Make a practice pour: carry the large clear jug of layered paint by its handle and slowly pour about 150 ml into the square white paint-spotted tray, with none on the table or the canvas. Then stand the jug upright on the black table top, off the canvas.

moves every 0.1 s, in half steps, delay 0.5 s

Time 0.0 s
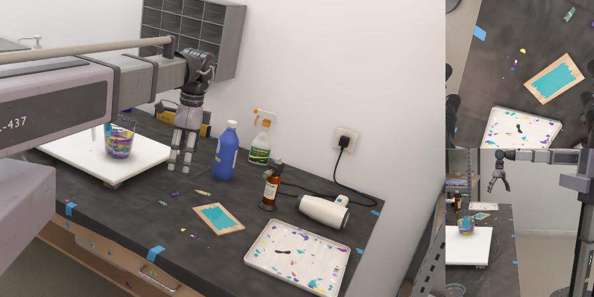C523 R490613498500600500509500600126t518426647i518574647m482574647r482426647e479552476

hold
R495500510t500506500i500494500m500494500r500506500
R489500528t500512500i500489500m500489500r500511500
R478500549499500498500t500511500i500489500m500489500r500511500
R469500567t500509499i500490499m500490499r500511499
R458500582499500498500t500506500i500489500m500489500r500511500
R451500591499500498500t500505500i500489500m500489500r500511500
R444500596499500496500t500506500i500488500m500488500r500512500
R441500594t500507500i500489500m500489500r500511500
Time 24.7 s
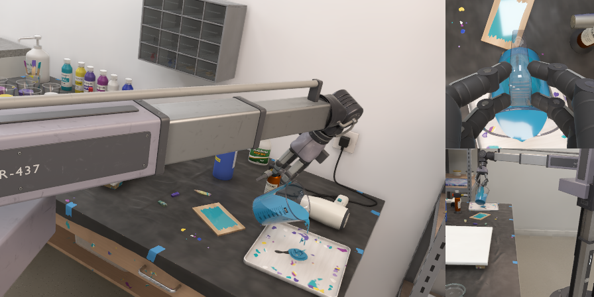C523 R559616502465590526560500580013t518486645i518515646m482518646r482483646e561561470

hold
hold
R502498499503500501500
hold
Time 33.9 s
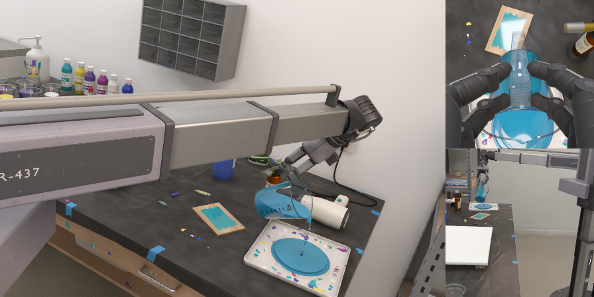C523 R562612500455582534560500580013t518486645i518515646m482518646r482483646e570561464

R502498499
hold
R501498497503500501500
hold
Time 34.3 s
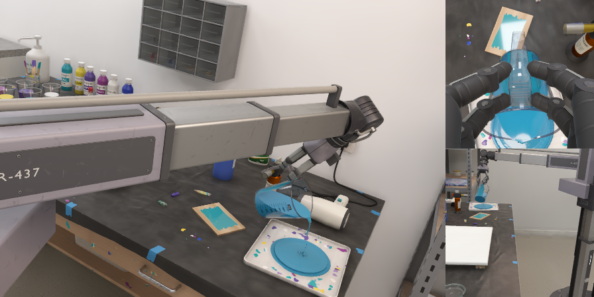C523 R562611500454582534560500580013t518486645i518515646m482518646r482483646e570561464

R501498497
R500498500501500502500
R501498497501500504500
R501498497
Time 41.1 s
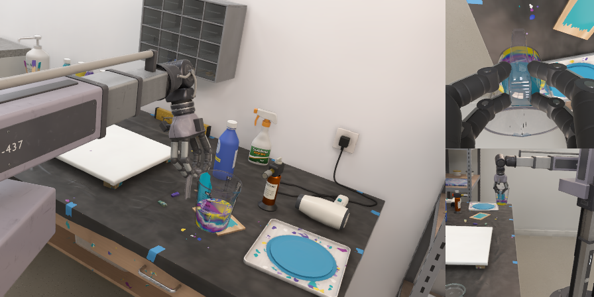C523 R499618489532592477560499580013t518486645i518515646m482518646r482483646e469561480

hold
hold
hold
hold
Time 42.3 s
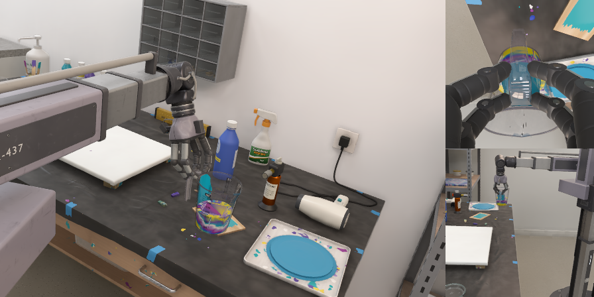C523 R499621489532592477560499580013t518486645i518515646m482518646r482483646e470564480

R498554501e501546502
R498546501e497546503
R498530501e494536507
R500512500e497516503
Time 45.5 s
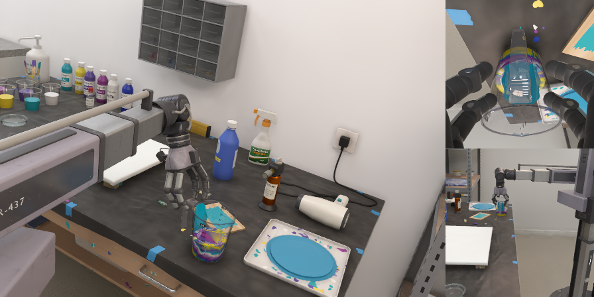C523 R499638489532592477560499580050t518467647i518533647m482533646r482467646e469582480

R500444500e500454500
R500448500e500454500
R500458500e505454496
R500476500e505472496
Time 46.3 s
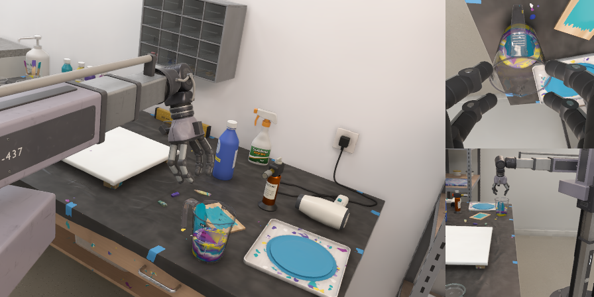C523 R499618489533592477560499580050t518467647i518533647m482533646r482467646e469562480

hold
hold
hold
hold
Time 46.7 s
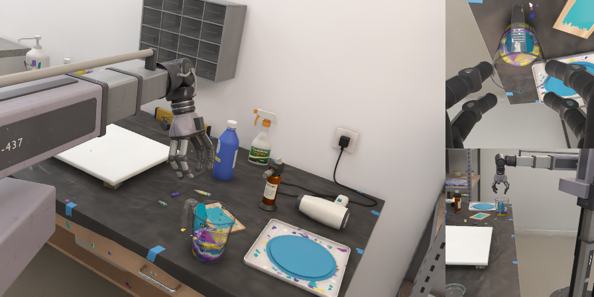C523 R499617489532592477560499580050t518467647i518533647m482533646r482467646e469560480

hold
hold
hold
hold
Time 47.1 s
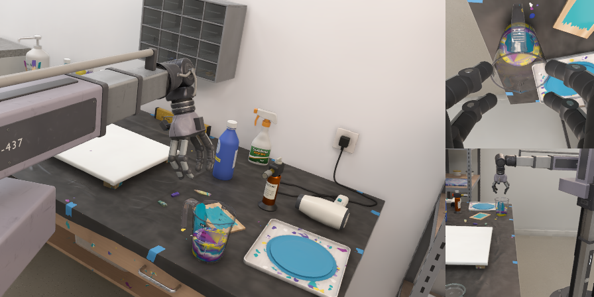C523 R499617489532592477560499580050t518467647i518533647m482533646r482467646e469561480

hold
hold
hold
hold
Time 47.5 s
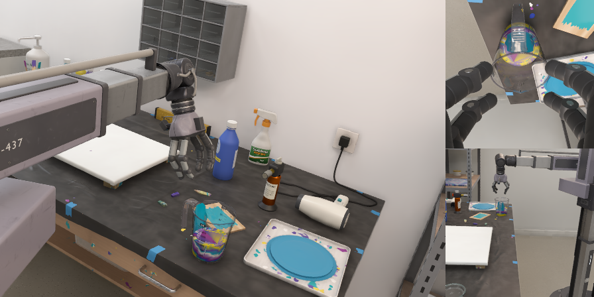C523 R499617489532592477560499580050t518467647i518533647m482533646r482467646e469561480

hold
hold
hold
hold
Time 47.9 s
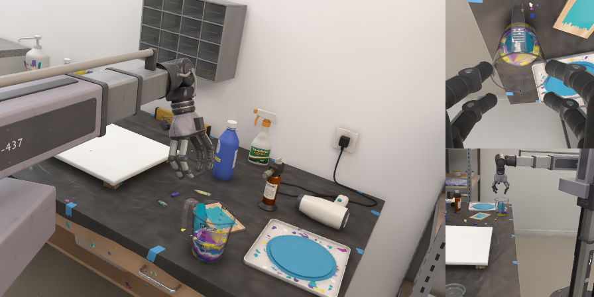C523 R499617489532592477560499580050t518467647i518533647m482533646r482467646e469561480

done
